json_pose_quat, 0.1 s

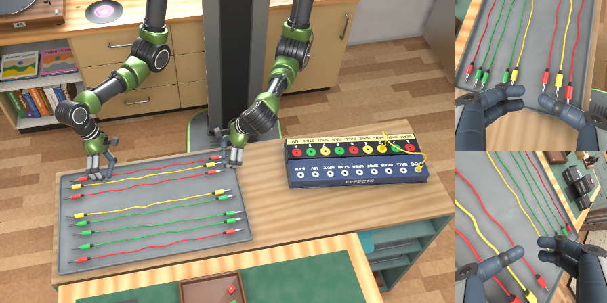R 553 -441 75, 69 19 -70, 72 -34 61, 18, tips 0 -18 129, 12 17 131, -12 17 131. L 509 -68 80, 32 -38 -87, -94 -28 -22, 18, tips 0 18 129, 12 -17 131, -12 -17 131. Base. Camera 1332 -92 1269, -59 2 -81, 5 100 0
{"right": {"position": [0.553, -0.441, 0.075], "rotation": [0.140, 0.736, 0.555, 0.361], "gripper": 0.018, "thumb": [0.000, -0.018, 0.129], "index": [0.012, 0.017, 0.131], "middle": [-0.012, 0.017, 0.131]}, "left": {"position": [0.509, -0.068, 0.080], "rotation": [0.052, 0.758, -0.600, 0.251], "gripper": 0.018, "thumb": [0.000, 0.018, 0.129], "index": [0.012, -0.017, 0.131], "middle": [-0.012, -0.017, 0.131]}, "base": [0.000, 0.000, 0.000]}

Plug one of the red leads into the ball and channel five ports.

{"right": {"position": [0.562, -0.500, 0.060], "rotation": [0.161, 0.704, 0.657, 0.215]}, "left": {"position": [0.501, -0.086, 0.064], "rotation": [-0.087, 0.757, -0.623, 0.177]}}
